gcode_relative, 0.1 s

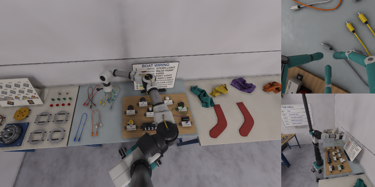R 571 -66 92, -24 23 -94, 68 -65 -33, 24, tips 0 -18 200, 16 9 199, -16 9 199. Base. Camera 33 -44 1105, 38 -27 -89, -59 -81 0

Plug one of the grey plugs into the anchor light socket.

G91 G1 X0.1 Y-0.3 Z-4.9 A-0.1 B0.1 C0.4 S24.2
